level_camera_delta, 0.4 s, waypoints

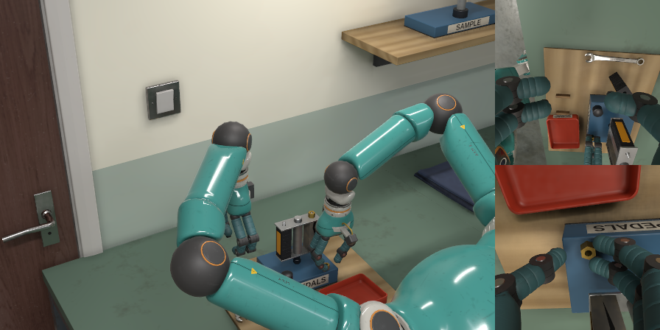R 180 1018 1365, -4 100 9, -90 0 -44, 22, tips 0 -19 145, 12 22 147, -12 18 146. L -38 851 1197, 0 100 0, -44 0 90, 45, tips 0 32 129, 12 -30 131, -12 -30 131. Base. Camera 1962, -1 49 87, 100 1 0

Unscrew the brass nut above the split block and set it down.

R500498500500500500501t500498500i500497500m500501500 L500500500500500500501t500500500i500499500m500499500 B500500500
